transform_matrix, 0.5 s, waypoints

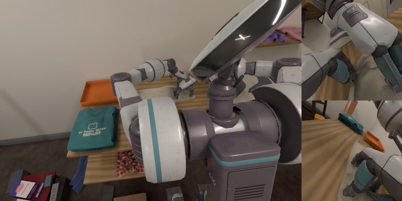R 674 -84 818, 1 1 -100, 0 100 1, 94, tips 21 1 154, 30 115 155, 6 115 155. L 784 -101 807, 0 -1 -100, 0 100 -1, 0, tips 22 -49 153, 30 -66 155, 7 -61 153. Base. Camera -178 213 1660, 71 -3 -71, -11 -99 -6
right matrix: -1.000 -0.003 0.011 0.674 -0.003 1.000 0.014 -0.084 -0.011 0.014 -1.000 0.818; gripper: 0.094; thumb: 0.021 0.001 0.154; index: 0.030 0.115 0.155; middle: 0.006 0.115 0.155
left matrix: -1.000 0.000 0.001 0.784 0.000 1.000 -0.005 -0.101 -0.001 -0.005 -1.000 0.807; gripper: 0.000; thumb: 0.022 -0.049 0.153; index: 0.030 -0.066 0.155; middle: 0.007 -0.061 0.153
base: 0.000 0.000 0.000

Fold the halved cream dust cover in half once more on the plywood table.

right matrix: -1.000 -0.003 0.010 0.672 -0.002 1.000 0.014 -0.086 -0.010 0.014 -1.000 0.804; gripper: 0.093; thumb: 0.021 0.002 0.154; index: 0.030 0.114 0.155
left matrix: -1.000 0.001 -0.001 0.784 0.001 1.000 -0.005 -0.100 0.001 -0.005 -1.000 0.807; thumb: 0.026 -0.084 0.135; index: 0.028 -0.039 0.142; middle: 0.007 -0.052 0.147
